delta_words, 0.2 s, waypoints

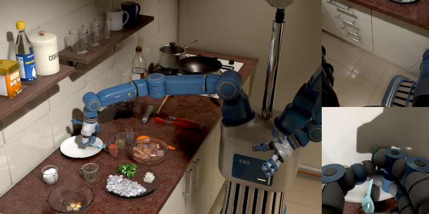R -332 1154 1836, -14 99 5, 29 0 96, 0, tips 0 -11 107, 15 8 111, -15 8 111. L 394 980 1446, -85 53 -7, -11 -4 99, 115, tips 0 72 116, 15 -71 117, -15 -71 117. Camera 1191, 0 47 88, 100 -1 0

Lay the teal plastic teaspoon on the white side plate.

R right 0t500501499i500499500m500499499 L near 1
